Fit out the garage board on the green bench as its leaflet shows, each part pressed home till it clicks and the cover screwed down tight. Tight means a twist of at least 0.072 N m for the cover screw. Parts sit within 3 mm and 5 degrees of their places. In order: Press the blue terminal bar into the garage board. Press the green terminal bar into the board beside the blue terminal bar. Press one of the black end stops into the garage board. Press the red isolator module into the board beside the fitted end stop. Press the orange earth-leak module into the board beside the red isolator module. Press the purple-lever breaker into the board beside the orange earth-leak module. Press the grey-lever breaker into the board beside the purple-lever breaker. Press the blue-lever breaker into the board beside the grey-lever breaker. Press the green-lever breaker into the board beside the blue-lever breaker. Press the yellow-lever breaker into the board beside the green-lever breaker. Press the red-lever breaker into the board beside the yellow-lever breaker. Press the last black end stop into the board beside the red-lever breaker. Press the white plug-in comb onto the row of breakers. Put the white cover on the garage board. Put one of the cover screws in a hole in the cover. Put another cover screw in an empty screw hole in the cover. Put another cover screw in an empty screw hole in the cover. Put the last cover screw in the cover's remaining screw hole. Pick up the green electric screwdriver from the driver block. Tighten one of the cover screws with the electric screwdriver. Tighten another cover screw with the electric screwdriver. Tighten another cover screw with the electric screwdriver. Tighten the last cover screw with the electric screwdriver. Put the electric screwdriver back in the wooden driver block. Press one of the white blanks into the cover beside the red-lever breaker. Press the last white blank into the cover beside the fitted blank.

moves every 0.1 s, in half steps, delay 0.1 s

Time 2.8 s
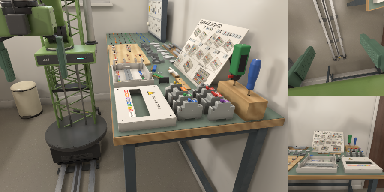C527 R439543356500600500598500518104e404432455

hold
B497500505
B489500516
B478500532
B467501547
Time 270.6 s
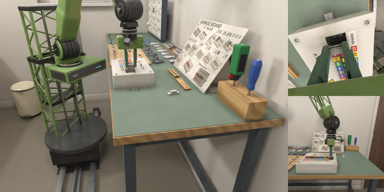C527 R485576468500600500402500482027e433423518

hold
hold
R499508502502500501500
R497518503
R497524503
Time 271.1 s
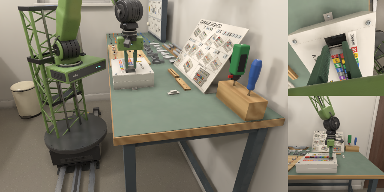C527 R485578468500600500402500482027e434424517

R497522501
R500520500
R500526500
R500528500
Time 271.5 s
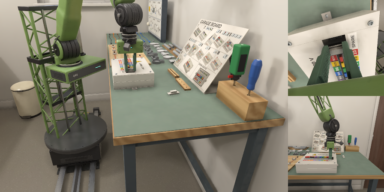C527 R484580468500600500402500482027e435425516

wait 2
R500520500
R500514500
R500508500
R500504500500500500510
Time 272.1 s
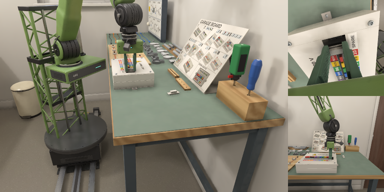C527 R484580468500600500402500482027e435425516

R500502500
hold
hold
hold
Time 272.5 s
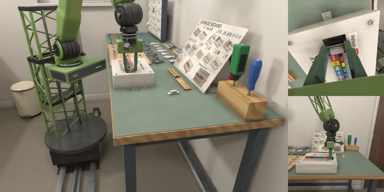C527 R484580468500600500402500482036e434424517

hold
R501490498
R503474497
R513464492
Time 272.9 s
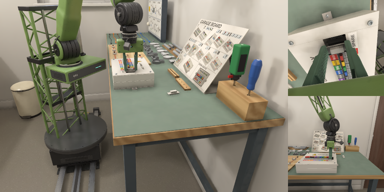C527 R485578468500600501402500482037e434424517

R534470482500498500500
R566494464499494502500
R590518449499492502500
R603536443500490500500
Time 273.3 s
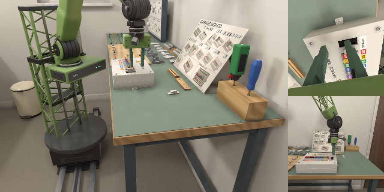C527 R498575461499600500402499478037e440428514

R604542441501488498500
R605544442499486497500
R602546445498488499500
R587540452498492499500
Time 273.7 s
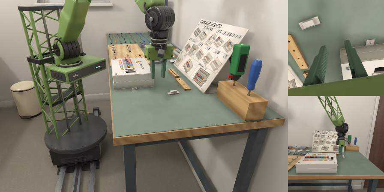C527 R520584448499600500405499469037e457442503

R570534459499494497500
R546520472499496497500
R529512485
R513506494
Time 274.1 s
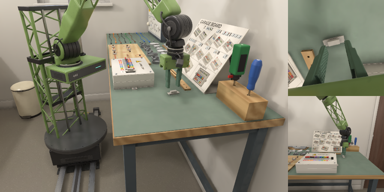C527 R532590442499600500406499467037e465450498

R505502498
hold
R500500500
R498502499
R498514499
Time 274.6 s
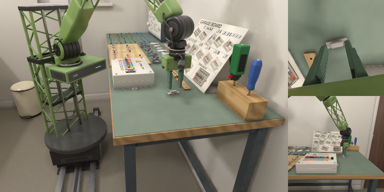C527 R532590442500600500406500467037e466451498

R500528500500498500500
R500530500
R500526500
R500514500
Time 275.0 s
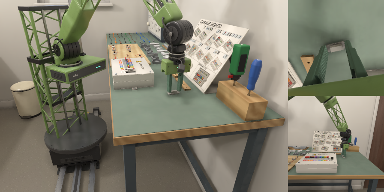C527 R532595441500600500406500466037e468454496

hold
hold
R500502500500500500490
R500502500500500500490
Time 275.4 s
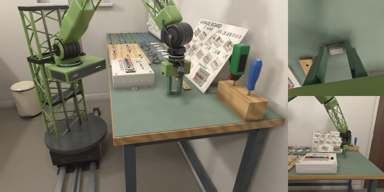C527 R532596441500600500406500466037e468454496

R500502500500500500490
R500500500500500500492
hold
R500500500500500500492
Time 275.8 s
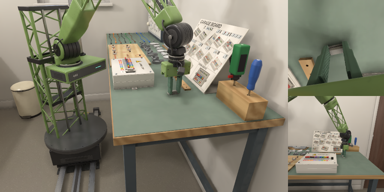C527 R532596441500600500406500466027e468454496

hold
hold
R497486501
R492472504
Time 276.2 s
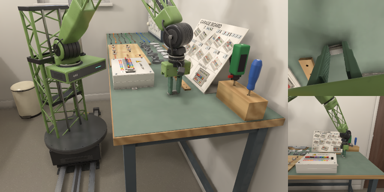C527 R532595442500600500406500466027e467453496

R469458515500502500500
R444452527500506500500
R418444539500510500500
R403446546502510501500
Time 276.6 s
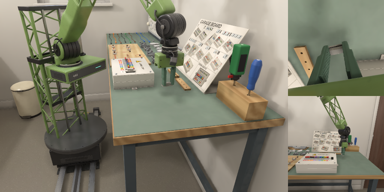C527 R521585447500600499405500470027e457442503

R398448549502512501500
R397450551501512503500
R399458551501512503500
R406468545499510502500
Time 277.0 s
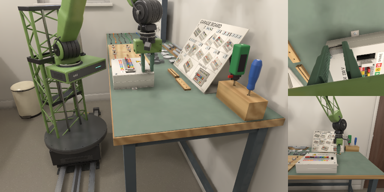C527 R501575457500600500403500477027e444431511

R423488537499506502500
R443506529502504501500
R470520513
R488520504
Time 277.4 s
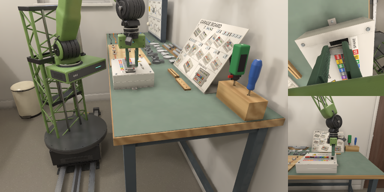C527 R485575464500600500402500482027e432423517

R500516500
hold
hold
R500508500
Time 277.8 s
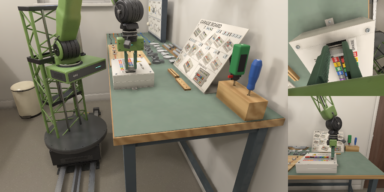C527 R485577464500600500402500482027e433424516

R498518499
R500524500
R500522500498500499500
R500522500
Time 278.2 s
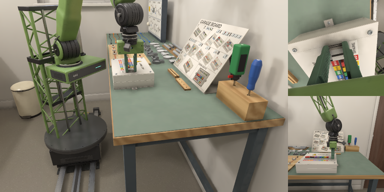C527 R485580464500600500402500482027e435425514

R500526500
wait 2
R499520502
R499514502
R499508502
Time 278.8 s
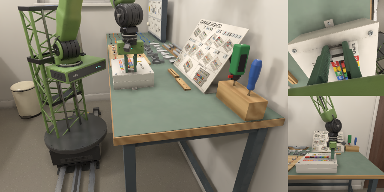C527 R485580464500600499402500482027e435426514

R499502502500500500510
hold
hold
hold
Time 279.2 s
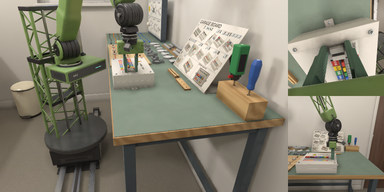C527 R485580464500600499402500482036e435425515

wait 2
R500492500
R500476500
R500448500
R501424498
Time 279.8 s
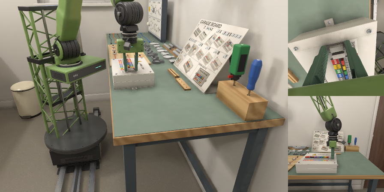C527 R485576464500600500402500482037e432423518

R500410500
R500408500500500500533
R499420502
R500436500
